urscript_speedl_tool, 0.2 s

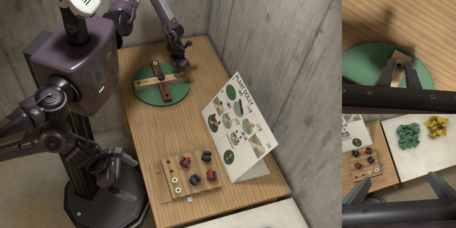R -86 948 486, 65 76 0, 4 -3 -100, 110. L 107 1308 1331, 25 95 20, 63 0 -78, 22. Base. Camera 1393, 3 79 62, 100 -3 0

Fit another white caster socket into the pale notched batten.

speedl(in_tool([0.000, 0.000, 0.000, 0.00, 0.00, 0.00]), a=5) # right
rq_move(0) # right
speedl(in_tool([-0.010, 0.001, 0.022, 0.00, 0.00, 0.00]), a=5) # left
rq_move(254) # left
set_base([0.000, 0.000, 0.00])
